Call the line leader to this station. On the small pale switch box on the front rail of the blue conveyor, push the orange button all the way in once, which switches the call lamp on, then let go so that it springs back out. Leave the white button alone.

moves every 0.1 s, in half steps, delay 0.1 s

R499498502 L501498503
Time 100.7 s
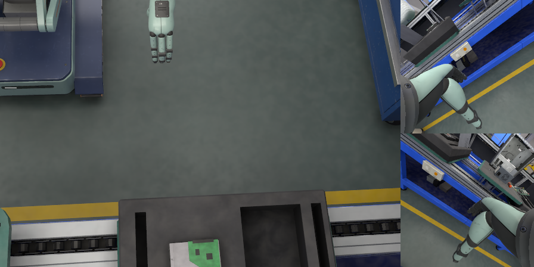C570 R403767411501600499508499400096t515488623i521606624m504606625r487607622e319713423 L498794421500600500492500600096t515512623i521394624m504394625r487393622e508779522

Lt507496501i500497499m500499500
Lt537474501i501491496m500491499r500496499
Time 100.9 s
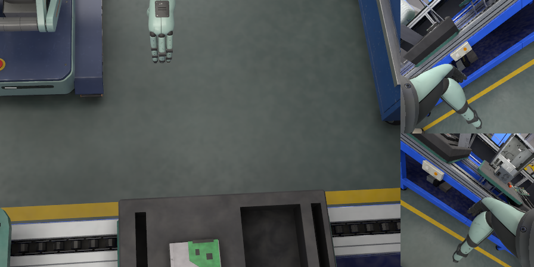C570 R403767411501600500508500400096t515488623i521606624m504606625r487607622e319713423 L498794421500600500492500600096t516511623i521394624m504394625r487393622e509779522

Lt558443487i503475486m500478495r499487495
Lt551417467i505469479m500461482r497472485
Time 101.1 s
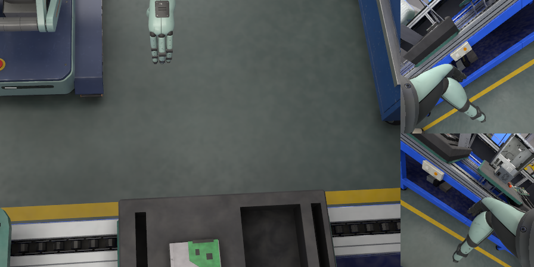C570 R403767411501600500508500400096t515488623i521606624m504606625r487607622e319713423 L498794421500600500492500600090t550490624i522386621m504384624r487388620e509779522

Lt512411453i505470475m500464479r495469480
Lt487436463m500480487
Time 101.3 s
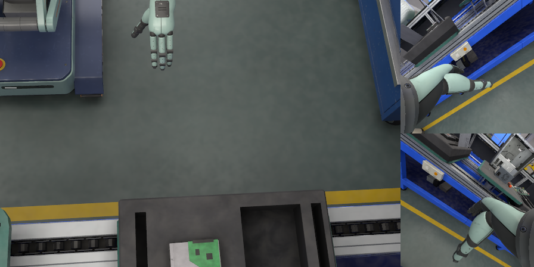C570 R403767411501600500508500400096t515488623i521606624m504606625r487607622e319713423 L498794421500600500492500600057t579432596i526363605m504357611r485367609e509779522

Lt480467480i501496496m501493493r498491492
Lt487489495i501499498m501501501
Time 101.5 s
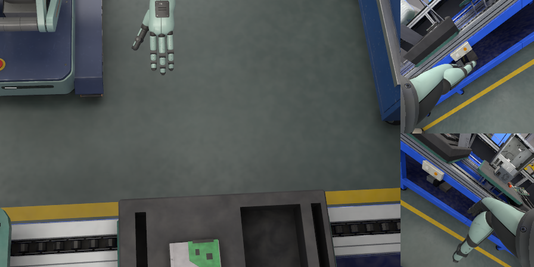C570 R403767411501600500508500400096t515488623i521606624m504606625r487607622e319713423 L498794421500600500492500600032t564401577i526359600m504350606r483358601e509779521

Lt494502506i501508507m500529517r501513510
Lt491510513i502519515m500585512r503556521
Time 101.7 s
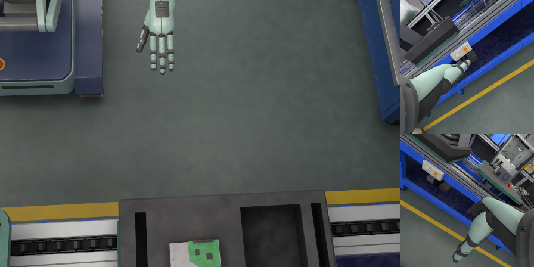C570 R403767411501600500508500400096t515488623i521606624m504606625r487607622e319713423 L498794421500600500492500600029t559399577i527360601m505351606r483358601e509779522

Lt484517515i502523516m501605470r506597494
Lt477518512i502516510m501577442r507589454
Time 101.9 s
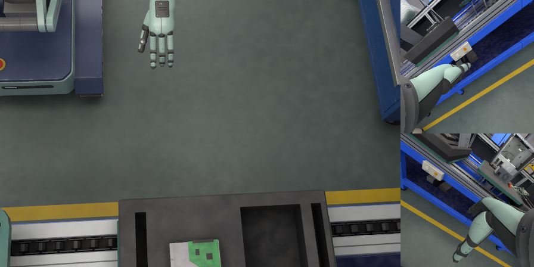C570 R403767411501600500508500400096t515488623i521606624m504606625r487607622e319713423 L498794421500600500492500600000t554405586i528374614m504408625r485392620e509779522

Lt481512505i501508503m501528447r503549439
Lt490507502i501502500
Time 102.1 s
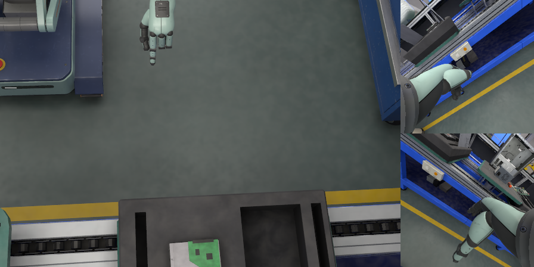C570 R403767411501600500508500400096t515488623i521606624m504606625r487607622e319713423 L498794421500600500492500600000t539416594i529388621m505460577r489461585e509779522

Lt498503500i500501500m500500494
Lt500503500i500499499m500500498r500499496
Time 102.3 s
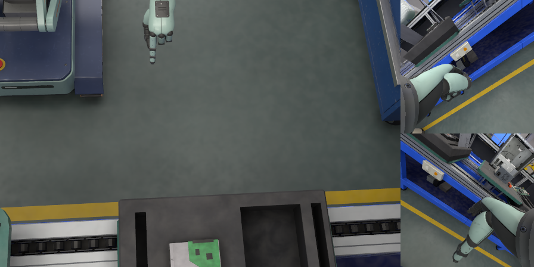C570 R403767411501600500508500400096t515488623i521606624m504606625r487607622e319713423 L498794421500600500492500600000t533420594i529392623m505460565r490463561e509779522

L497506493496500500500t500502500
L496516476491498499500t500501500
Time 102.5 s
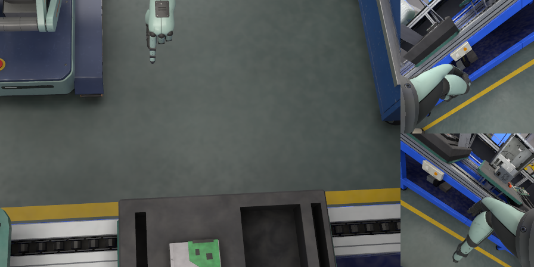C570 R403767411501600500508500400096t515488623i521606624m504606625r487607622e319713423 L498794421500600500492500600000t533421594i528393624m505460564r490463560e509779522

L493530455485498498500
L490542434476496497500
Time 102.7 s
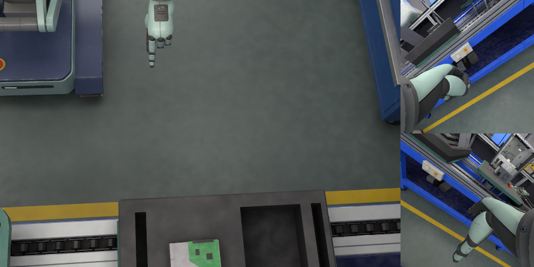C570 R403767411501600500508499400096t515488623i521606624m504606625r487607622e319713423 L497798416501600495491505599000t533422594i528393624m505460564r490462559e507781520

L488550421472496496500t499500500
L489552417472496496500
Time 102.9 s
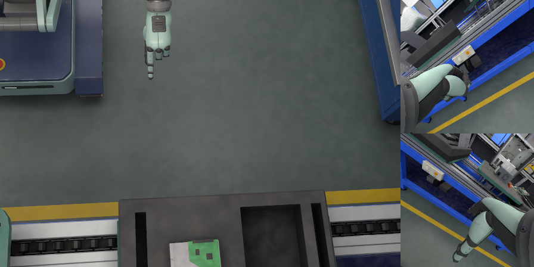C570 R403767411501600500508500400096t515488623i521606624m504606625r487607622e319713423 L496802409502599488490513599000t533422594i528393624m505460564r490462559e506783519

L487550416473496495500
L487548416472496496500
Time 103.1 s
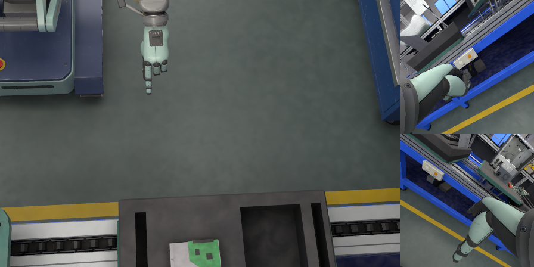C570 R403767411501600500508499400096t515488623i521606624m504606625r487607622e319713423 L495808398504597476488524596000t532422594i528393624m505460564r490462559e499791513

L488546414470496495500
L491546414470496495500
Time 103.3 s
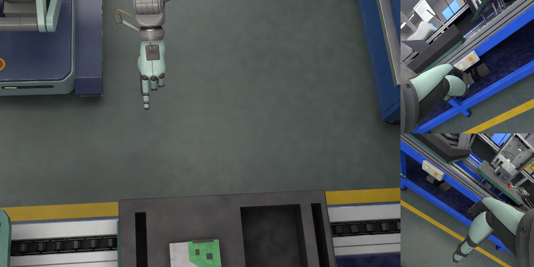C570 R403767411501600500508499400096t515488623i521606624m504606625r487607622e319713423 L494813388506594467487534593000t532422594i528393624m505460564r490462559e494796509

L490544411470496495500
L491540409472496496500
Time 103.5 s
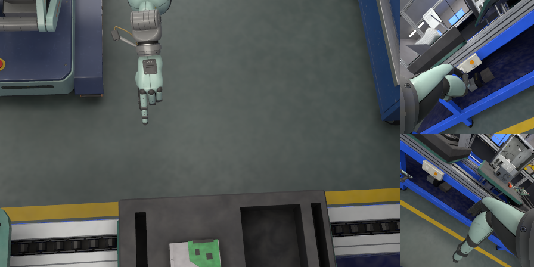C570 R403767411501600500508499400096t515488623i521606624m504606625r487607622e319713423 L494817381507591460487541590000t532422594i528393624m505460564r490462559e491798506

L491538409473496495500
L495534407471496493500
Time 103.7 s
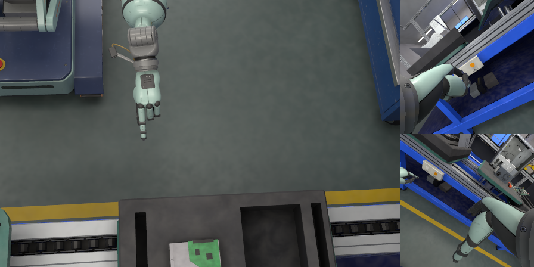C570 R403767411501600500508499400096t515488623i521606624m504606625r487607622e319713423 L493821371509587451486550586000t532422594i528393624m505460564r490462559e484802500

L496532405470496495500
L496528405472496496500
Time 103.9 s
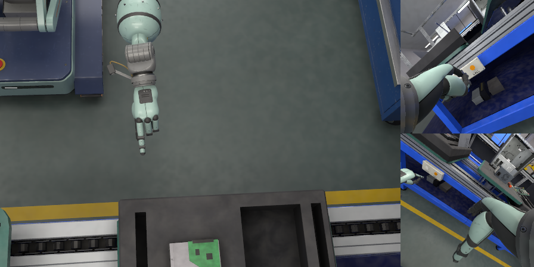C570 R403767411501600500508499400096t515488623i521606624m504606625r487607622e319713423 L493824361511581443486558580000t532422594i528393624m505460564r490462559e478804493

L496520412474496496500
L498510425478496498500
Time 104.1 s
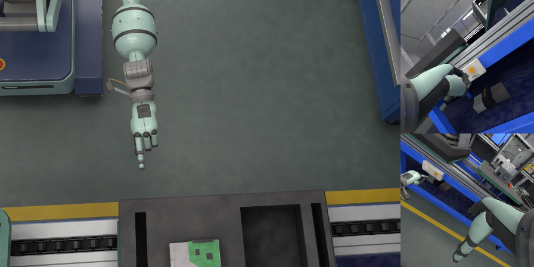C570 R403767411501600500508499400096t515488623i521606624m504606625r487607622e319713423 L492828348514574434486567573000t532422594i528393624m505460564r490462559e470803480

L499504445482496498500
L500500462488498497500
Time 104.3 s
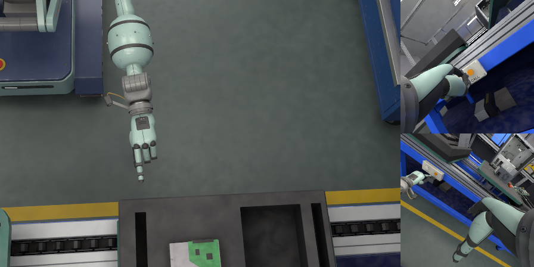C570 R403767411501600500508499400096t515488623i521606624m504606625r487607622e319713423 L493828341515569430486572568000t532422594i528393624m505460564r490462559e467801473

L500498478492498497500
hold
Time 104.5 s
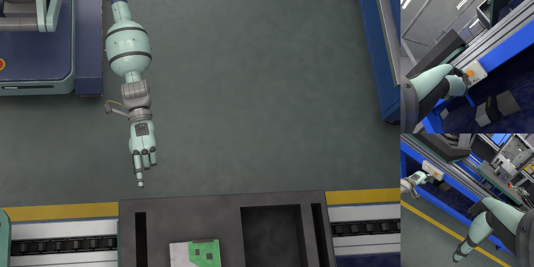C570 R403767411501600500508499400096t515488623i521606624m504606625r487607622e319713423 L493828338516567428486574566000t532422594i528393624m505460564r490462559e466799469

hold
hold
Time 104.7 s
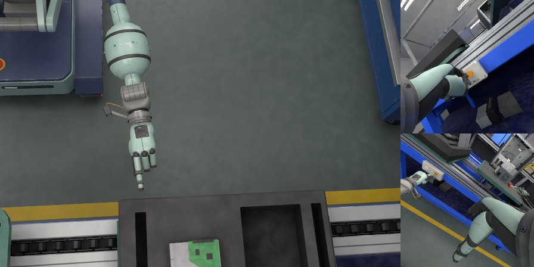C570 R403767411501600500508500400096t515488623i521606624m504606625r487607622e319713423 L493828338516567427486574565000t532422594i528393624m505460564r490462559e465799469

L500498504
hold
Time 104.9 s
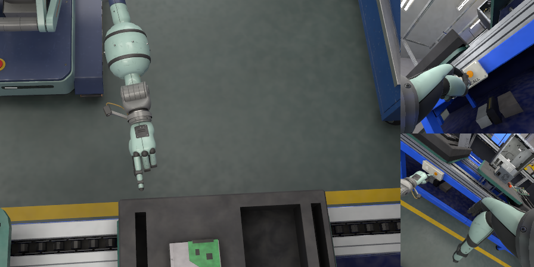C570 R403767411501600500508500400096t515488623i521606624m504606625r487607622e319713423 L493828338516567427486574565000t532422594i528393624m505460564r490462559e465799469

hold
L498496506
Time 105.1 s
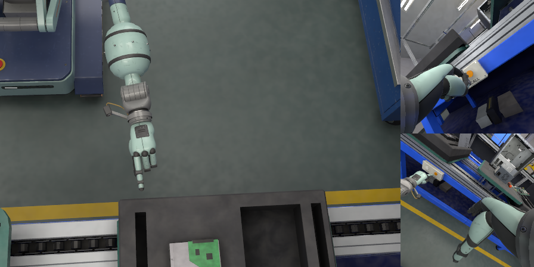C570 R403767411501600500508500400096t515488623i521606624m504606625r487607622e319713423 L493829338516567427486574565000t532422594i528393624m505460564r490462559e465799469

hold
L500496504
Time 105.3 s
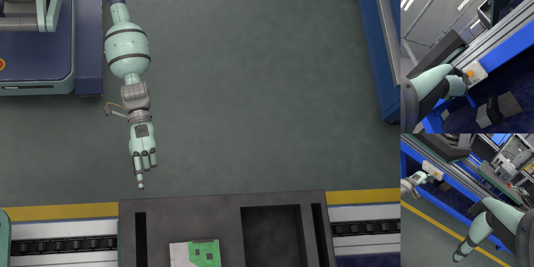C570 R403767411501600500508500400096t515488623i521606624m504606625r487607622e319713423 L493829338516567427486574565000t532422594i528393624m505460564r490462559e465799469

hold
hold
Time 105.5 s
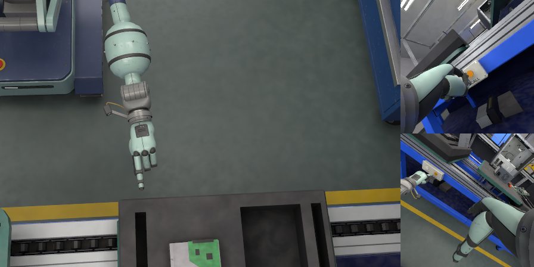C570 R403767411501600500508500400096t515488623i521606624m504606625r487607622e319713423 L493828338516567427486574565000t532422594i528393624m505460564r490462559e465799469

L497494493
L495492482
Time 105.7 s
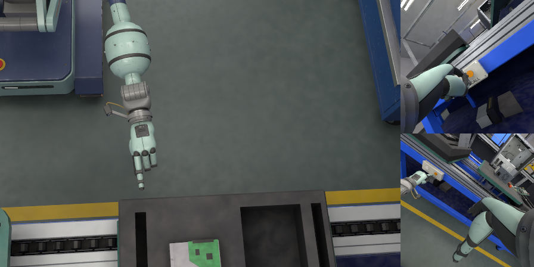C570 R403767411501600500508500400096t515488623i521606624m504606625r487607622e319713423 L493828338516567427486574565000t532422594i528393624m505460564r490462559e465799469

L493490477
L494494480
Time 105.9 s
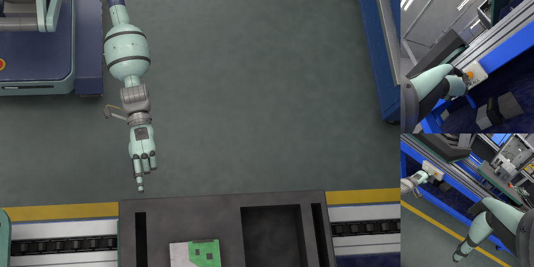C570 R403767411501600500508500400096t515488623i521606624m504606625r487607622e319713423 L492828335516567427486574565000t532422594i528393624m505460564r490462559e465797465

L496494483
L497494486
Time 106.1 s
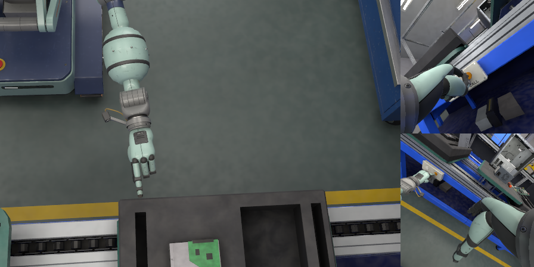C570 R403767411501600500508500400096t515488623i521606624m504606625r487607622e319713423 L492828333516567427486574565000t532422594i528393624m505460564r490462559e464795464

L498494492
L498496496i501497498
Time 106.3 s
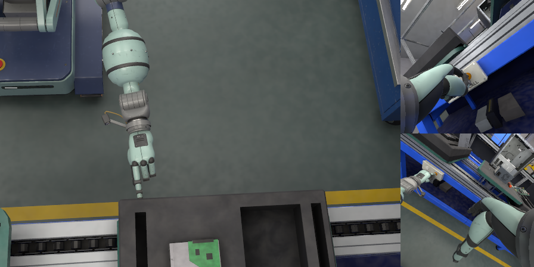C570 R403767411501600500508499400096t515488623i521606624m504606625r487607622e319713423 L492827331516567427486575565000t532422594i528394624m505460564r490462559e464793461

Li501496497
Li501494496
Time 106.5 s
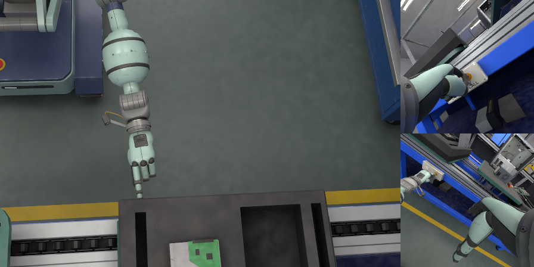C570 R403767411501600499508499400096t515488623i521606624m504606625r487607622e319713423 L492827331516566427486575564000t532422594i528396625m505460564r490462559e464793461

hold
Li501493495
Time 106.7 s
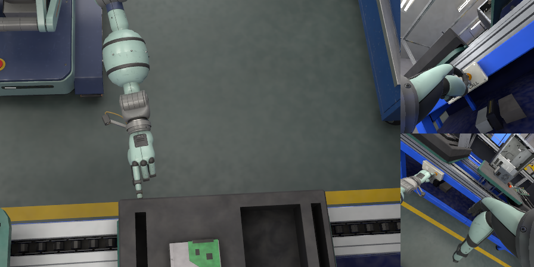C570 R403767411501600499508499400096t515488623i521606624m504606625r487607622e319713423 L492827331516566426486575564000t532422594i528394623m505460564r490462559e464793461

L496498502i501496496
L495498518i501495496
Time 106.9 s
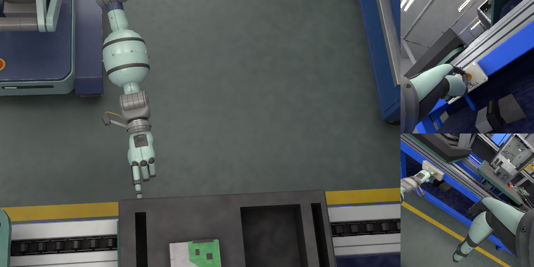C570 R403767411501600500508500400096t515488623i521606624m504606625r487607622e319713423 L492827331516566427486575564000t532422594i528393621m505460564r490462559e464793461

L495496542
L496498571i500498499
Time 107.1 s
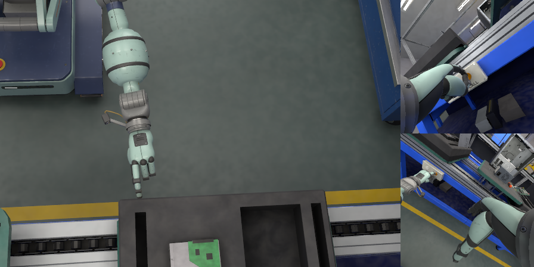C570 R403767411501600500508500400096t515488623i521606624m504606625r487607622e319713423 L492827335516567427486575565000t532422594i529390619m505460564r490462559e464797465

L495496589i500501502
L493496604i500501502
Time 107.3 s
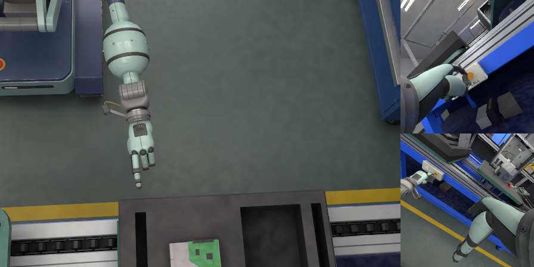C570 R403767411501600500508500400096t515488623i521606624m504606625r487607622e319713423 L491827344516567428486574565000t532422594i529389619m505460564r490462559e465803475

L492494613i500503503
L492496606i500501501
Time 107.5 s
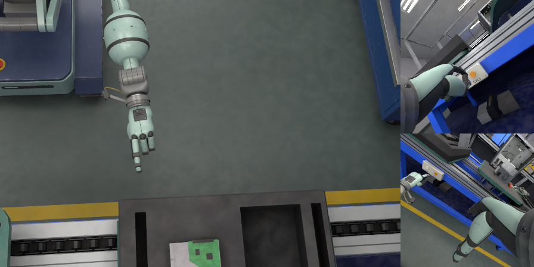C570 R403767411501600500508500400096t515488623i521606624m504606625r487607622e319713423 L490827355516567428486574566000t532422594i529390621m505460564r490462559e464809488

L494496591i500500501
L496498559
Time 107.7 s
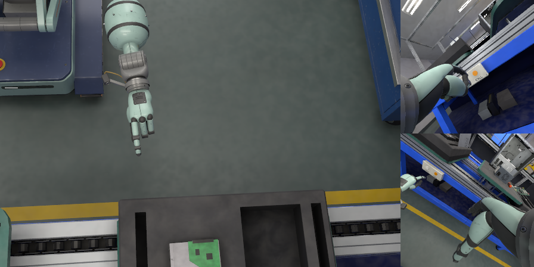C570 R403767411501600500508500400096t515488623i521606624m504606625r487607622e319713423 L490827365516567428486574565000t532422594i529391621m505460564r490462559e464812498

L497498527
hold
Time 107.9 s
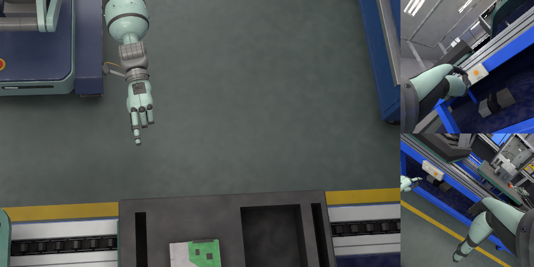C570 R403767411501600500508500400096t515488623i521606624m504606625r487607622e319713423 L490827368516567427486574565000t532422594i529390622m505460564r490462559e464812501

hold
hold
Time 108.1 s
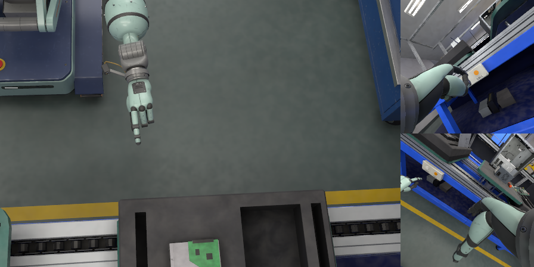C570 R403767411501600500508500400096t515488623i521606624m504606625r487607622e319713423 L490827368516567427486574565000t532422594i529390622m505460564r490462559e464812501

hold
hold
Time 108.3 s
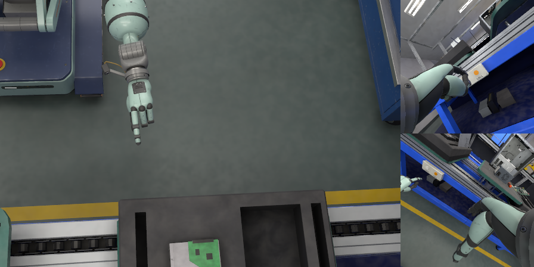C570 R403767411501600500508500400096t515488623i521606624m504606625r487607622e319713423 L490827368516567427486574565000t532422594i529390622m505460564r490462559e464812501

L500498500
hold
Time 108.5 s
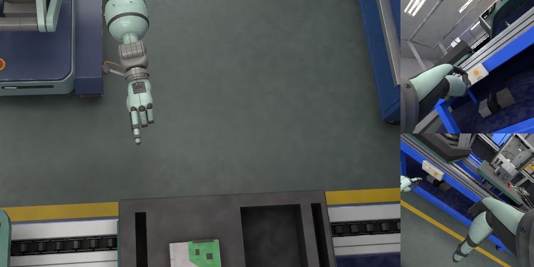C570 R403767411501600500508500400096t515488623i521606624m504606625r487607622e319713423 L490827368516567427486574565000t532422594i529390622m505460564r490462559e464812501

hold
hold
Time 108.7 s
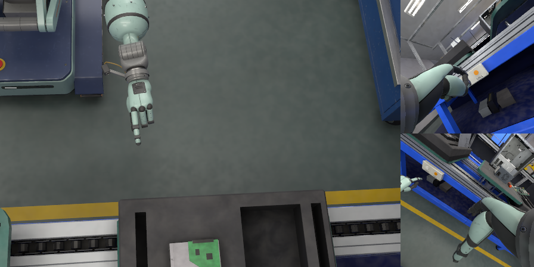C570 R403767411501600500508500400096t515488623i521606624m504606625r487607622e319713423 L490827368516567427486574565000t532422594i529390622m505460564r490462559e464812501

hold
hold
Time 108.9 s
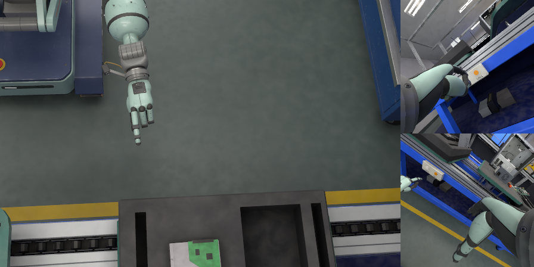C570 R403767411501600500508500400096t515488623i521606624m504606625r487607622e319713423 L490827368516567427486574565000t532422594i529390622m505460564r490462559e464812501

hold
hold
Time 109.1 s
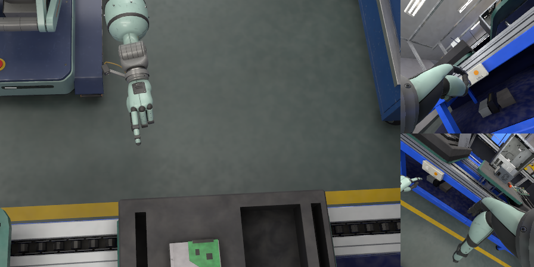C570 R403767411501600500508500400096t515488623i521606624m504606625r487607622e319713423 L490827368516567427486574565000t532422594i529390622m505460564r490462559e464812501

hold
hold
